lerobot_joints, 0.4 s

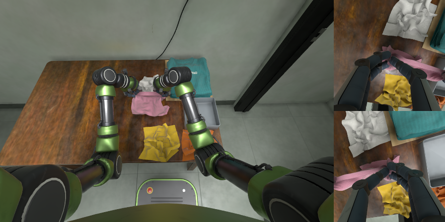R joints -21 19 100 30 -83 121, 596 23 187, 26 2 -96, -16 -99 -6, 0, tips 0 -8 146, 12 4 147, -12 5 147. L joints 3 14 107 41 -95 107, 596 178 187, 27 0 -96, 22 -97 6, 0, tips 0 8 146, 12 -5 147, -12 -5 147. Torso joints 621. Base. Head 0 60. Camera 101 1 859, 50 0 -87, 0 -100 0
{"right_j1.pos": -20.9, "right_j2.pos": 18.7, "right_j3.pos": 99.7, "right_j4.pos": 30.2, "right_j5.pos": -83.1, "right_j6.pos": 120.9, "right_grip.pos": 0, "right_thumb_x.pos": 0.0, "right_thumb_y.pos": -8.0, "right_thumb_z.pos": 145.8, "right_index_x.pos": 11.5, "right_index_y.pos": 3.9, "right_index_z.pos": 147.1, "right_middle_x.pos": -11.5, "right_middle_y.pos": 5.5, "right_middle_z.pos": 147.0, "left_j1.pos": 3.5, "left_j2.pos": 13.6, "left_j3.pos": 107.1, "left_j4.pos": 40.6, "left_j5.pos": -95.1, "left_j6.pos": 107.2, "left_grip.pos": 0, "left_thumb_x.pos": 0.0, "left_thumb_y.pos": 7.9, "left_thumb_z.pos": 145.5, "left_index_x.pos": 11.5, "left_index_y.pos": -5.4, "left_index_z.pos": 147.5, "left_middle_x.pos": -11.5, "left_middle_y.pos": -4.9, "left_middle_z.pos": 146.8, "t1.pos": 620.5, "forward.pos": 0.0, "left.pos": 0.0, "turn_left.pos": 0.0, "pan.pos": 0.0, "tilt.pos": 60.1}

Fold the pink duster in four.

{"right_j1.pos": -22.0, "right_j2.pos": 14.1, "right_j3.pos": 100.7, "right_j4.pos": 30.0, "right_j5.pos": -81.7, "right_j6.pos": 120.9, "right_grip.pos": 0, "right_thumb_x.pos": 0.0, "right_thumb_y.pos": 4.8, "right_thumb_z.pos": 140.2, "right_index_x.pos": 11.5, "right_index_y.pos": -5.3, "right_index_z.pos": 142.7, "right_middle_x.pos": -11.5, "right_middle_y.pos": -4.3, "right_middle_z.pos": 142.7, "left_j1.pos": 3.7, "left_j2.pos": 8.7, "left_j3.pos": 107.9, "left_j4.pos": 40.4, "left_j5.pos": -94.4, "left_j6.pos": 105.6, "left_grip.pos": 0, "left_thumb_x.pos": 0.0, "left_thumb_y.pos": -4.0, "left_thumb_z.pos": 140.1, "left_index_x.pos": 11.5, "left_index_y.pos": 5.1, "left_index_z.pos": 142.7, "left_middle_x.pos": -11.5, "left_middle_y.pos": 4.1, "left_middle_z.pos": 142.7, "t1.pos": 620.5, "forward.pos": -0.1, "left.pos": -0.2, "turn_left.pos": 0.0, "pan.pos": 0.1, "tilt.pos": 60.1}
